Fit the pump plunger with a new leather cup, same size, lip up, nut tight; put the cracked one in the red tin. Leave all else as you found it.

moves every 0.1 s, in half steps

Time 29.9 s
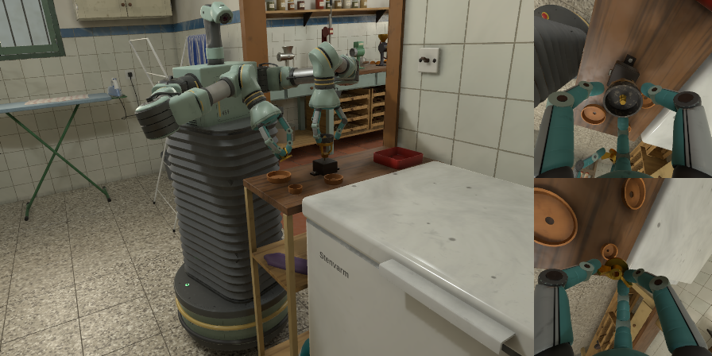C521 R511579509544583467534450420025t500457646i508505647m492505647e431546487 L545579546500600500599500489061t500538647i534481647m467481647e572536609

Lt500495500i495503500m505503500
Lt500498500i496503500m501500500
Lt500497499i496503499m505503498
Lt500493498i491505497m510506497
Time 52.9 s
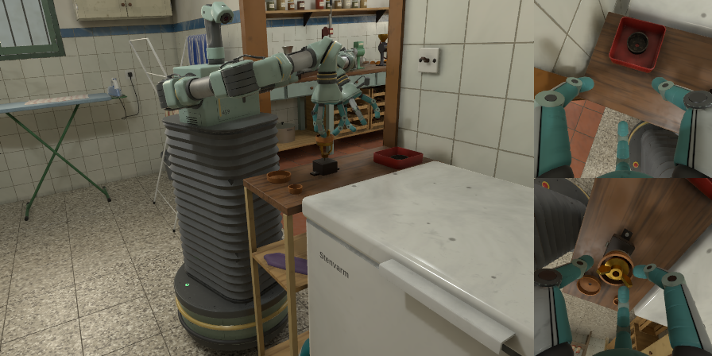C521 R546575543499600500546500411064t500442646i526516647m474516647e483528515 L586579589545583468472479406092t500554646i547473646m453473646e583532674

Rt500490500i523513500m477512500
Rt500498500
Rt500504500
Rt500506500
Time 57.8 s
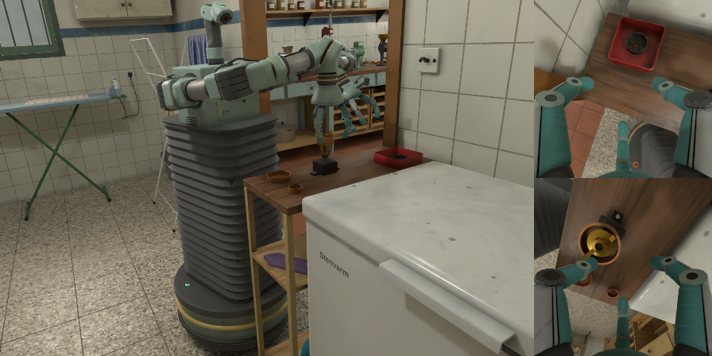C521 R545575533500600499545499411083t500452646i544526647m457525647e480529511 L586579588545583468472479406092t500554646i547473646m453473646e583532674

R547498557
R566498516t500497501
R566498478
R537498443t500499500
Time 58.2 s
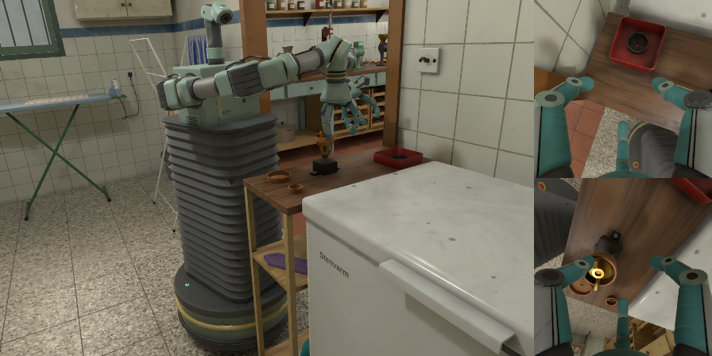C521 R554575539499600500546500411086t500447647i544526647m457525647e488529519 L587579589545583468472479406092t500554646i547473646m453473646e583532674

R503498426
R462496435
R433496460t500504500e449510442
R427496506t500504500
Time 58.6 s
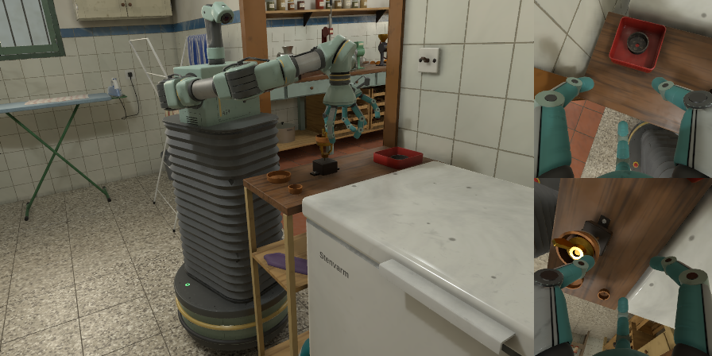C521 R552575529500600500545500411086t500448647i544526647m457525647e484530515 L587579589545584468472479406092t500554646i547473646m453473646e583531673

R437498542
R469498565
R499498563
R520498549t500497500
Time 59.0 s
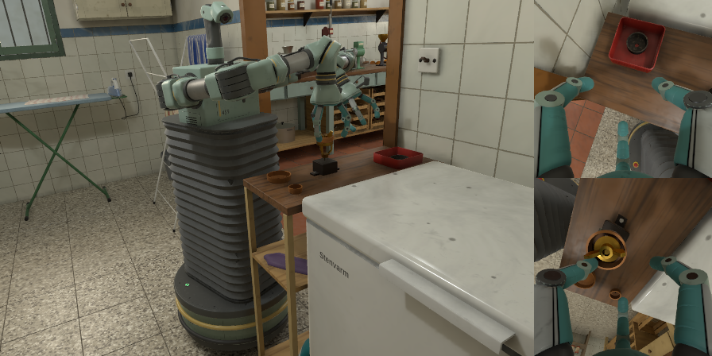C521 R545575536500600499546499411083t500452647i544526647m457525647e481529512 L586579589545583468472479406092t500554646i547473646m453473646e583531674

R528498529
R525498517t500496500
R524498509
Rt500497500
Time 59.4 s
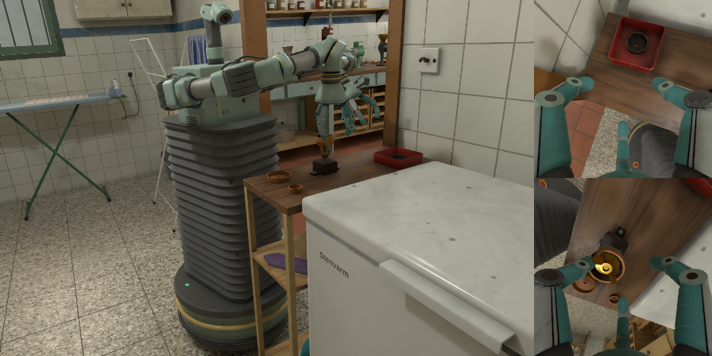C521 R549575540499600500546500411085t500449647i544526647m457525647e485528516 L586579588545583468472479406092t500554646i547473646m453473646e583532674

hold
Rt500501500
Rt500502500
Rt500503500
Rt500504500
R493494499t500505500
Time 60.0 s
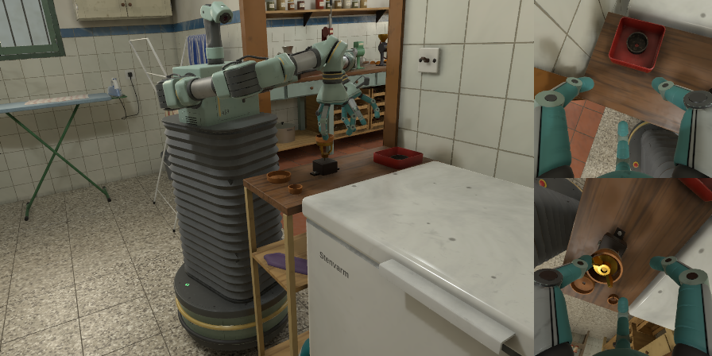C521 R550575540499600500547500412087t500446647i544526647m457525647e485529517 L586579589545583468472479406092t500554646i547473646m453473646e583532674

R482488496
R481468495t500505500
R485446493e488470499
R480436484496502492500t500501500
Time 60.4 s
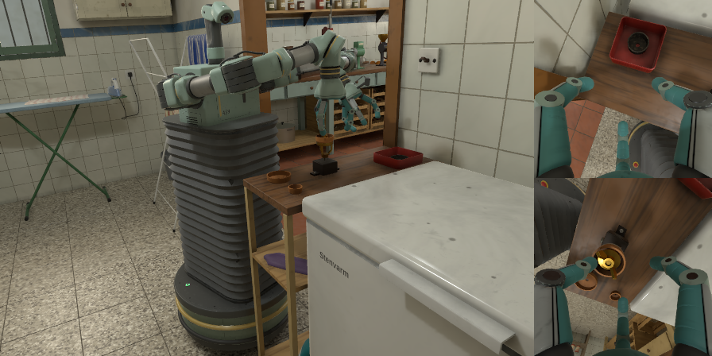C521 R548571540500600500546500411084t500451647i544526647m457525647e483525515 L587579589544584468472479406092t500554646i547473646m453473646e583532674

R469440471490500484500t500497500i502501500m498501500
R454458449483500474500t500488500i509505500m491505500
R440478430478500467500t500487500i511506500m489506500e417514427
R432498418476500463500e402538418
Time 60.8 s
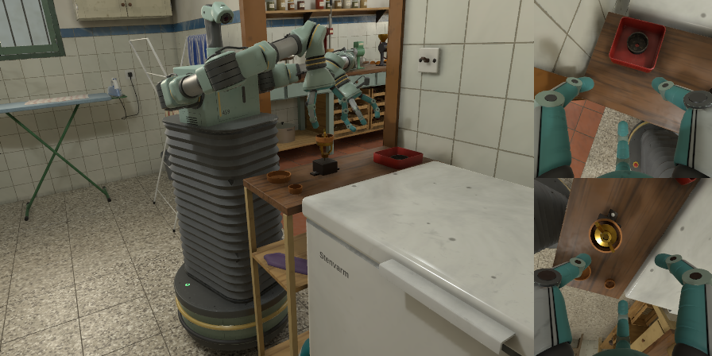C521 R541563531515598489545484412104t500440647i552530647m448530647e474522508 L586579589545583468472479406092t500554646i547473646m453473646e583532674

R427512415476500463500e393554419
R429518416476500463500t500498500e390564426
R429522419474500465500e394574437
R437520428478500467500
